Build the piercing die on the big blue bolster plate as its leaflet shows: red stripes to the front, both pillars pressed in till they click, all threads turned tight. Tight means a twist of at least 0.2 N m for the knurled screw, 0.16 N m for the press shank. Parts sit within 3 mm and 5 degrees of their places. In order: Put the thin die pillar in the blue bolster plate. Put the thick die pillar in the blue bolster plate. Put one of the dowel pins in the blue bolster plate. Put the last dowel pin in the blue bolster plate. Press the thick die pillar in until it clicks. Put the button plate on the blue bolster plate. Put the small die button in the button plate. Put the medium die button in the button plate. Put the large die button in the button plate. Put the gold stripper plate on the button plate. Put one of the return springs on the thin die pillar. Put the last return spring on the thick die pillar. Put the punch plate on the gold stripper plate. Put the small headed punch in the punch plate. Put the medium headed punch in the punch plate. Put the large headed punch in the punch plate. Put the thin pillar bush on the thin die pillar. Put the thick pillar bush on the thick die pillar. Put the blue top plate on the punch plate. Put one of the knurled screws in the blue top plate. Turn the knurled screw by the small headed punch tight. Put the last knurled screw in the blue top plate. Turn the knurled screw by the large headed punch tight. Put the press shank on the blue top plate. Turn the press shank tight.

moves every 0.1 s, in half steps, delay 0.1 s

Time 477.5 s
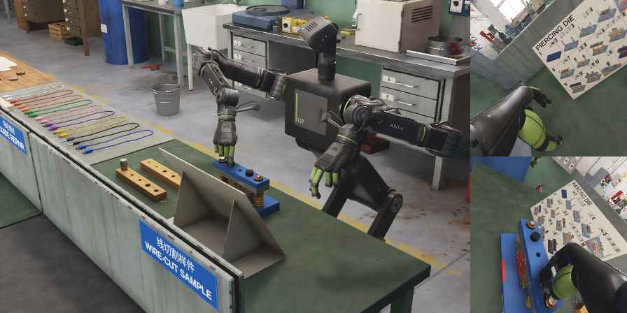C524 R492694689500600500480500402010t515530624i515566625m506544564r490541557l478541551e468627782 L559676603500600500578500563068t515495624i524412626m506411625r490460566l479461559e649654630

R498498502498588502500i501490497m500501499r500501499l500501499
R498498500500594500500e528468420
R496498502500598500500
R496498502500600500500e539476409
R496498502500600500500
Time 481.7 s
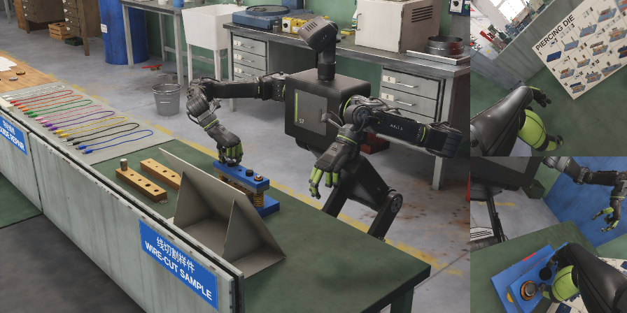C524 R491694689501600500593499464020t515522624i515571625m506544574r490540566l478539560e464654769 L559676602500600500578500563068t515495624i524412626m506411625r490460566l479461559e649654630

Rt500501500
hold
R500498502500500500500
hold
hold
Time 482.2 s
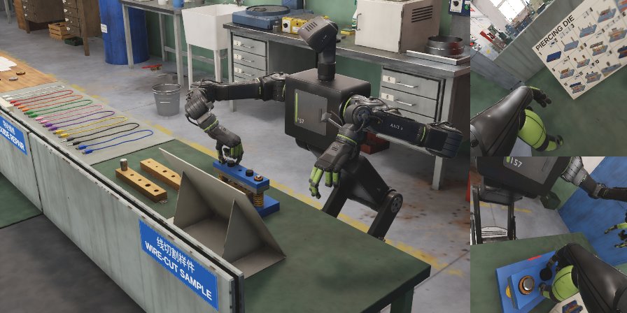C524 R491694689501600500598499480020t515523624i515571625m506544574r490540566l478539560e465654764 L559676603500600500578500563068t515495624i524412626m506411625r490460566l479461559e649654630

hold
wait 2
R500498504t500505500i499497500
hold
Rt500505500i500497500
Rt500505500i500496500
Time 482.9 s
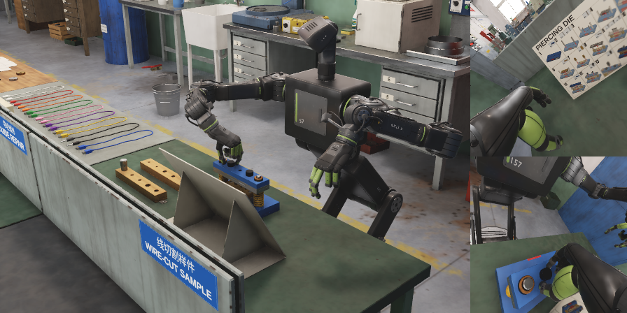C524 R491694689501600500598499480014t515527624i515569625m506544574r490540566l478539560e465654764 L559676603500600500578500563068t515495624i524412626m506411625r490460566l479461559e649654630

Rt500504500
Rt500504500i500501500
Rt501504499i501495499
Rt502519493i503480494m500500498r500500498l501500498
Rt503531486i505467487m500500497r500500497
Rt504535483i506463483m500500497l501500497
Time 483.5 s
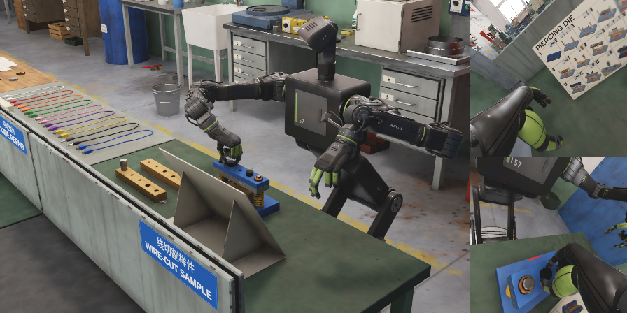C524 R491694689501600500598499480008t515532624i516567625m506544572r490540564l479539558e465654764 L559676603500600500578500563068t515495624i524412626m506411625r490460566l479461559e649654630

Rt504535483m500500497r500500497
Rm500500497r500500497l501500497
Rt505535483m500500497r500500497
Rm500500497r500500497l500500498
Rm500500497r500500497l500500498
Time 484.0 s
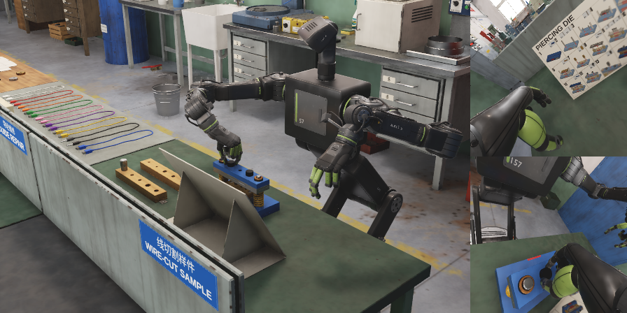C524 R491694689501600500598499480007t515533624i516566625m506544567r491540560l479539554e465654764 L559676603500600500578500563068t515495624i524412626m506411625r490460566l479461559e649654630

R502498504500510500500
R502498502500528500500m500500497r499501498l500501498
R502498502500550502500e490492539
R502498502500570502500 Le498500500
R502498502500582500500m500501499r500501499l500501499e492478566
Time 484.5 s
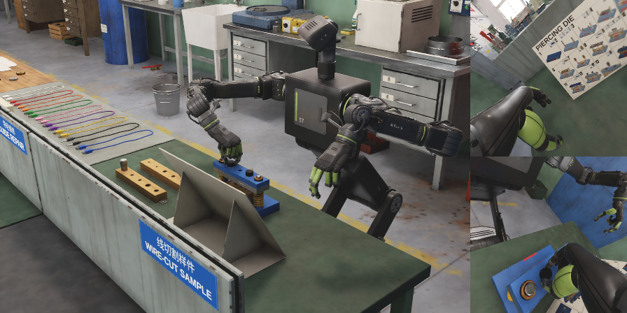C524 R491694689500600500589500454007t515532624i517566625m506544564r490541557l479540552e464654769 L559676603500600500578500563068t515495624i524412626m506411625r490460566l479461559e649653630

R502498502500586500500
R502500500498586502500
R502500500498582500500t506536482i505465483r500502499l500501499
R502500500500576500500e506456519
R502500498500564500500
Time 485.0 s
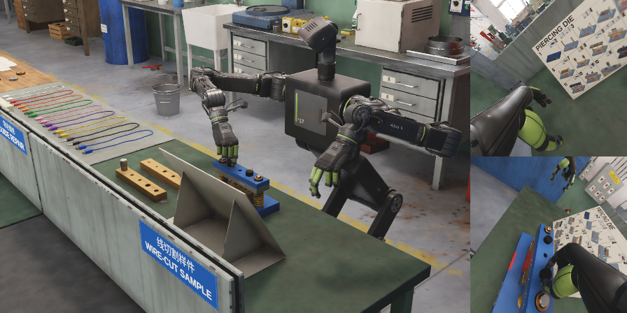C524 R492694689500600500530500405008t515532624i516565625m506545563r490543556l478542551e463646784 L559676603500600500578500563068t515495624i524412626m506411625r490460566l479461559e649654630

R500498498498548500500
R500498500498526500500
R500498500500508500500
hold
hold
R500500498500512500500
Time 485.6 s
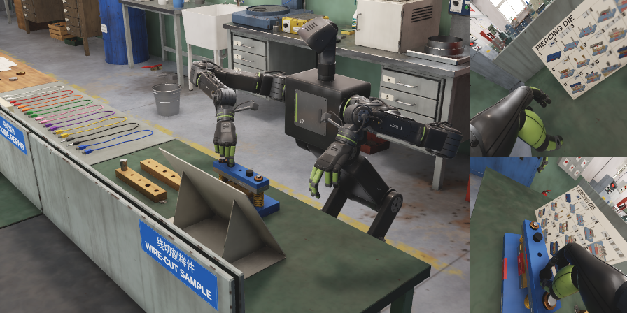C524 R492694689500600500502500400008t515531624i516565625m506545563r490543556l478542551e464641785 L559676603500600500578500563068t515495624i524412626m506411625r490460566l479461559e649654630

R498500498500526500500
R498500498502532500500
R498500498502532500500
R498500498500532502500
R498500498500532502500t507537482i506467484
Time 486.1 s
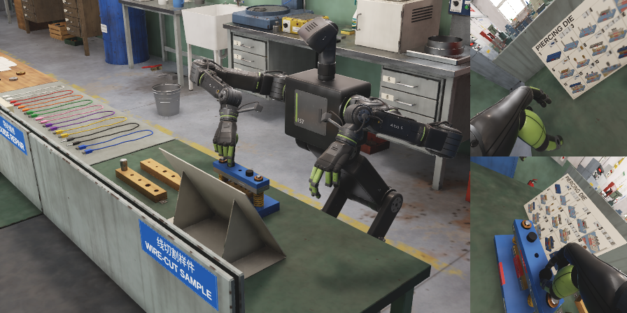C524 R492694689500600500478500402009t515531624i516564625m506545563r490543556l478542551e465638782 L559676603500600500578500563068t515495624i524412626m506411625r490460566l479461559e649654630

R496500498500532500500
R496500498500532500500
R496500496502532500500e505486472
R496500496502532500500
R498500498500532502500
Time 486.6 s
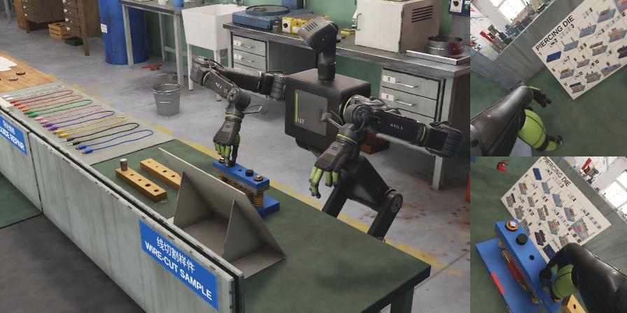C524 R492694689500600501450501413009t516530624i515564625m506545563r490543556l478542551e466635776 L559676603500600500578500563068t515495624i524412626m506411625r490460566l479461559e649654630

R498500498500532502500
R496500498500532500500
R496500498500532500500
R496500498500532502500
R496500498502532502500e511486467
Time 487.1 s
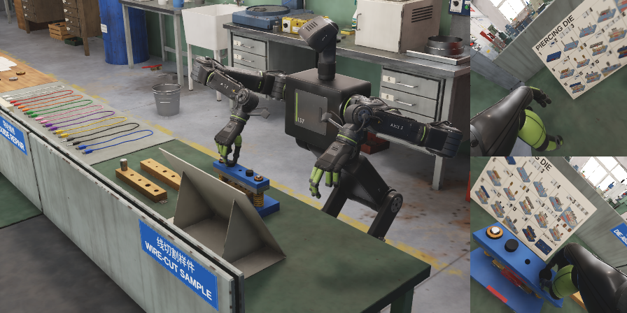C524 R492694689501600500429500429009t516530624i515564625m506545563r490543556l478542551e467634771 L559676603500600500578500563068t515495624i524412626m506411625r490460566l479461559e649654630

R496500498502532500500
R496500498500532500500
R496500500500532502500
R496500500502532502500
R496500500502532500500
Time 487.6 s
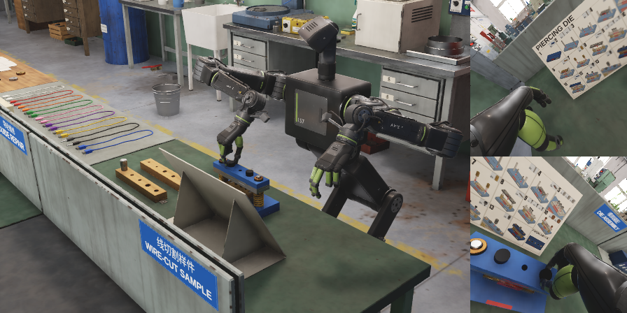C524 R492694688500600500412500452009t515531624i515564625m506545563r490543556l478542551e470632763 L559676603500600500578500563068t515495624i524412626m506411625r490460566l479461559e649654630

R494500499500534500500
R494500499500534502500
R496500500502532502500e515492469
R496500502502532500500
R494500501502532500500e517488473
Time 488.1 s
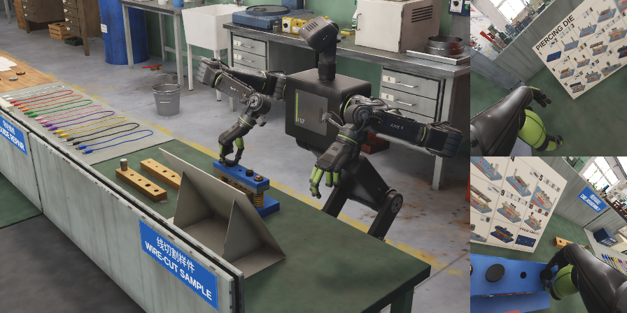C524 R492694688500600500402500482009t511531624i515564625m506545563r490543556l478542551e473631754 L559676603500600500578500563068t515495624i524412626m506411625r490460566l479461559e649654630

R496498504502526500500t512538482i506468485
R496498504502516502500e513486485
R496498504500512500500
R496498504500514500500t514538482
R496498504502514500500
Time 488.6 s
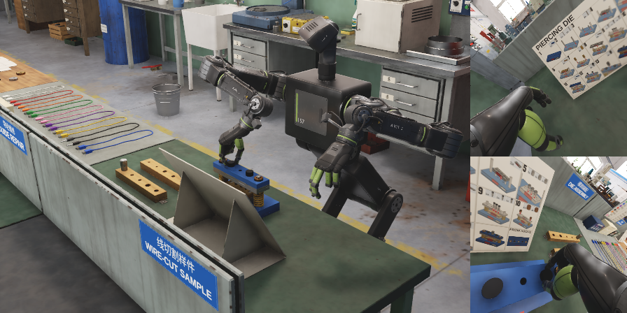C524 R492694688500600500400500500009t510530624i517563625m506545563r490543556l478542551e476628751 L559676603500600500578500563068t515495624i524412626m506411625r490460566l479461559e649654630

R496498504502514500500t515539481
R496498504502520500500e512496483
R496498504502526502500
R496498504502524502500t516539481
R496498504502518500500e511494485
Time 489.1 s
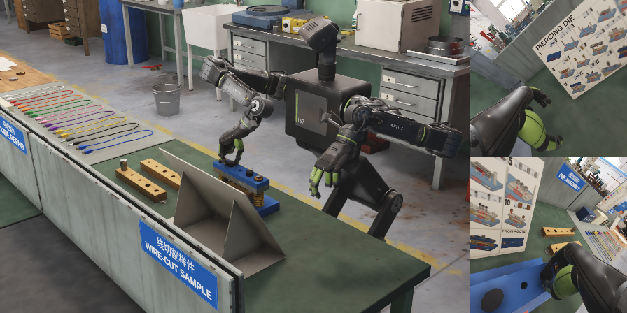C524 R492694688500600500401500516008t509531624i517563625m506545563r490543556l478542551e478628747 L559676603500600500578500563068t515495624i524412626m506411625r490460566l479461559e649654630

R498498504502514500500t518539480
R498498504500512500500e511490489
R498498504500512500500t519540480
R498498504502512500500e511492491
R498498504502510500500
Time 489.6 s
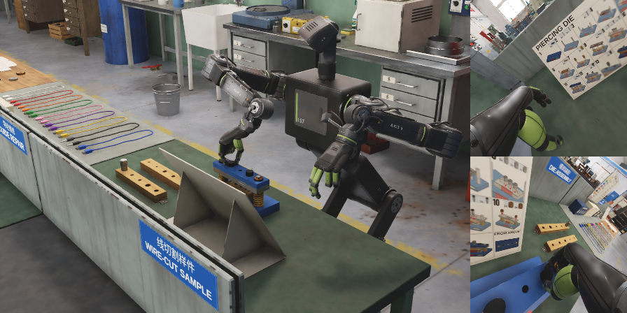C524 R492694688500600500404500526008t509531624i518563625m506545563r490543556l478542551e480625746 L559676603500600500578500563068t515495624i524412626m506411625r490460566l479461559e649654630

Rt520539480
hold
R500498504500500500500
hold
hold
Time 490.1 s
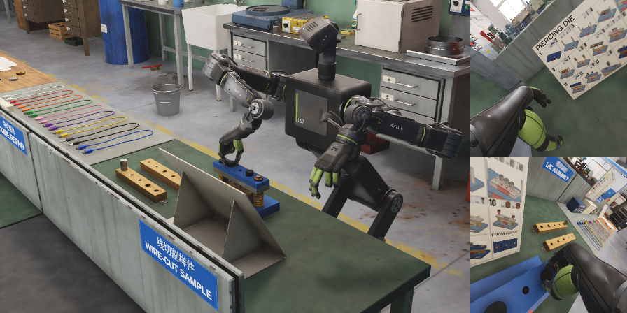C524 R492694688499600499404500528008t510531624i518563625m506545563r490543556l478542551e481625746 L559676603500600500578500563068t515495624i524412626m506411625r490460566l479461559e649654630

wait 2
Rt514531487i502475489
Rt506511497i500491497
Rt499499500i499501500
Rt499497500i497503500
Rt500496500i499505500
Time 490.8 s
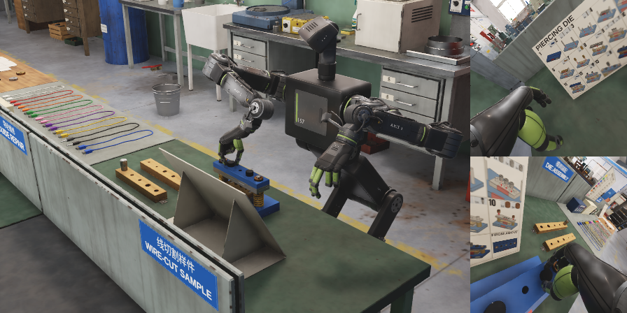C524 R492694688499600499404500528011t510528624i519564625m506545563r490543556l478542551e481625746 L559676603500600500578500563068t515495624i524412626m506411625r490460566l479461559e649654630

Rt503492500i498509500m500499505r500498504l500498504
Rt504492500i497506500m500498507l500499503
Rt503497500i497502500m500498507r500498507l501498506
Rm500500506r500500504l501500503
Rt501502500m500501504r500500502l500500503
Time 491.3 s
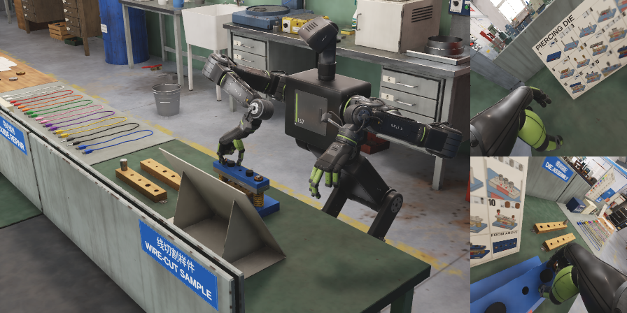C524 R492694688499600500404500529022t514521624i516572625m506543570r490541562l478540556e481625745 L559676603500600500578500563068t515495624i524412626m506411625r490460566l479461559e649654630

Rm500501503r500500502l500500502
hold
Rr500500502
R500494502t500496500i500504500r500500502l500500501
R498474504500498500500
R489456509500496500500r500499501
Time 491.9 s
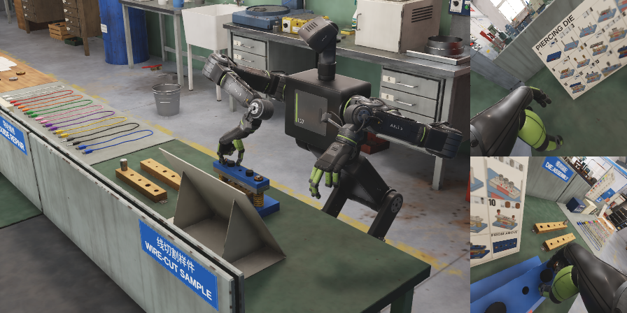C524 R492693688500600500404500528023t515520624i515574625m506544574r490541565l478540559e481624746 L559676603500600500578500563068t515495624i524412626m506411625r490460566l479461559e649654630

R460454524500488500500l501499501e491466549
R428464537498480500500e483462577
R411484546498476500500e469484590
R405502549500476500500e464508589
R405512547500476500500e462526589
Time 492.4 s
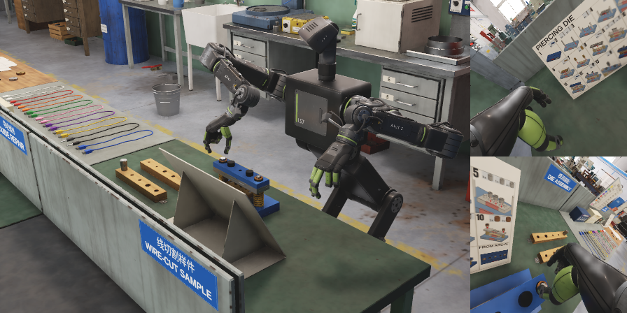C524 R478685694500600499401500515026t515518624i515576625m506544574r490540566l479539560e477618761 L559676603500600500578500563068t515495624i524412626m506411625r490460566l479461559e649654630

R407514546500476500500e464538587
R407518548500476500500e472538586
R407520548500476500500
R407518548500474502500
R407518548498474502500
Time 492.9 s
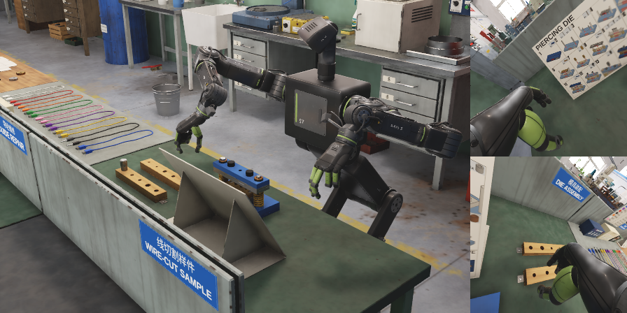C524 R452690707500600500400500492026t515518624i515576625m506544574r490540566l479539560e468627785 L559676603500600500578500563068t515495624i524412626m506411625r490460566l479461559e649654630

R407520548498476500500e496534566
R407520548500476500500e501526556
R407518548500476502500
R407520548498476502500
R407518546498474500500
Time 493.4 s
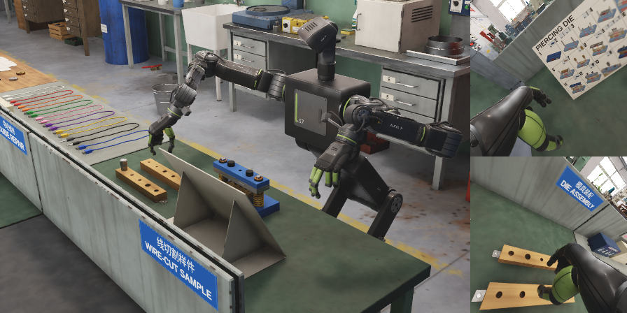C524 R423696721500600500406500466026t515518624i515576625m506544574r490540566l479539560e467638805 L559676603500600500578500563068t515495624i524412626m506411625r490460566l479461559e649654630

R407518546500474500500
R407518546500476502500e496524504
R410518544498476502500e495520493
R420514539498478502500
R433512532500482502500
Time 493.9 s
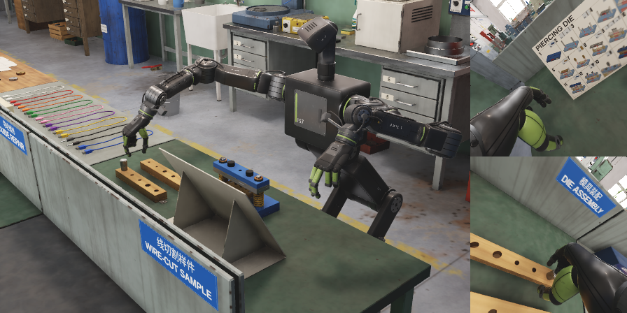C524 R397702733501600500416500445026t515518624i515576625m506544574r490540566l479539560e466645805 L559676603500600500578500563068t515495624i524412626m506411625r490460566l479461559e649654630

R452508524500486502500
R468504515500490502500
hold
R498498502
hold
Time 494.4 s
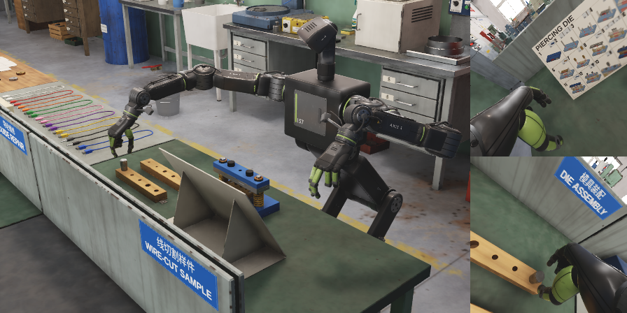C524 R387704738500600500422500438026t515518624i515576625m506544574r490540566l479539560e465649802 L559676603500600500578500563068t515495624i524412626m506411625r490460566l479461559e649654630

hold
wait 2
R504496500
hold
R502496500
hold
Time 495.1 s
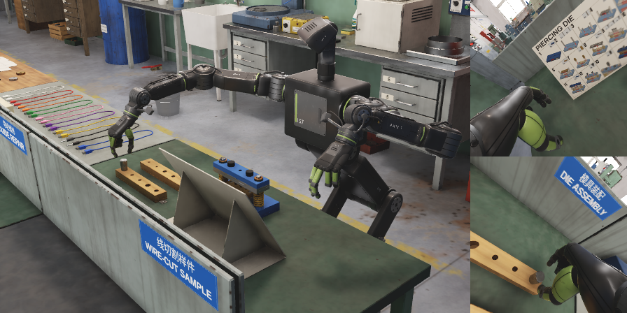C524 R387704737500600500422500438026t515518624i515576625m506544574r490540566l479539560e465648802 L559676603500600500578500563068t515495624i524412626m506411625r490460566l479461559e649654630

hold
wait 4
R502506502
R502514502500500498500
R502520500
R502526500
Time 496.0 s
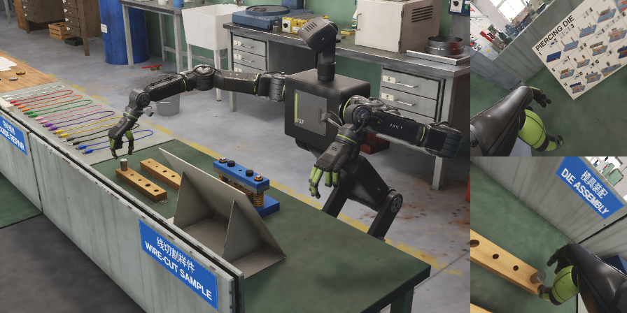C524 R388706737501600500422501438026t515518624i515576625m506544574r490540566l479539560e464649801 L559676603500600500578500563068t515495624i524412626m506411625r490460566l479461559e649654630

R500524502
R500520502
R502514500
R502506500
R502502502
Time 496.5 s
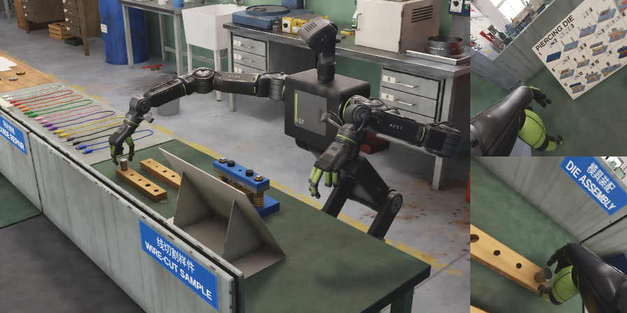C524 R388712737501600500422501438026t515518624i515576625m506544574r490540566l479539560e464652801 L559676603500600500578500563068t515495624i524412626m506411625r490460566l479461559e649654630

hold
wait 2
Rt500505500i500496500
hold
Ri500496500
Rt500504500i500496500
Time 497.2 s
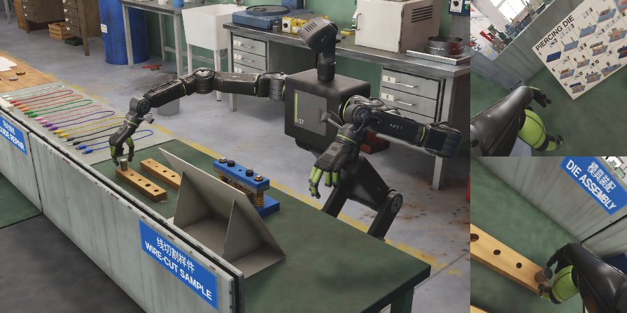C524 R388712737501600500422501438021t515522624i515572625m506544574r490540566l479539560e464652801 L559676603500600500578500563068t515495624i524412626m506411625r490460566l479461559e649654630

Ri500496500
Rt500503500i500496500
Rt500503500i500496500
Rt500503500i500496500
Rt500504500i500496500
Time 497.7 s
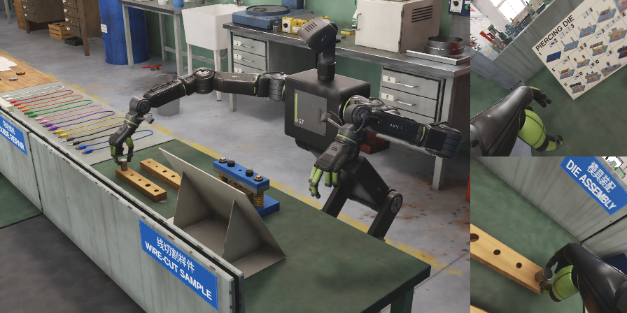C524 R388712737501600500422501438014t515526624i515568625m506544574r490540566l479539560e464652801 L559676603500600500578500563068t515495624i524412626m506411625r490460566l479461559e649654630

Rt500504500i500501500
Rt500501500i500498500
Rt501506498i501492498m500500499r500501499l500500499
Rt501511497i502486496m500500497r500500497l500500497
Rt501513496i502485495l501500497
Rm500500497r500500497
Rm500500497r500500497l501501497
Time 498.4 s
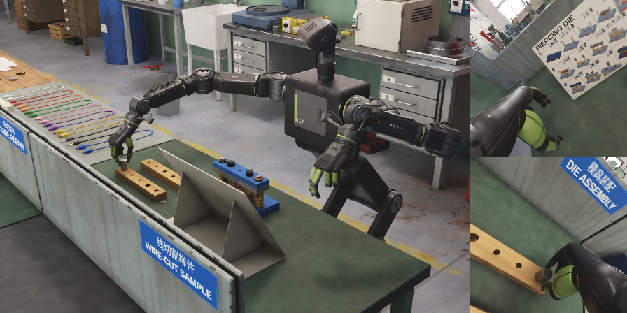C524 R387713737501600500422501438010t515529624i516565625m507544571r490540563l479539557e464652801 L559676603500600500578500563068t515495624i524412626m506411625r490460566l479461559e649654630

Rm500500497r500500497
Rm500500497r500500497l500500498
Rm500500497r500500497l500500498
R502488500
R502476500m500500497r499501498l500501498
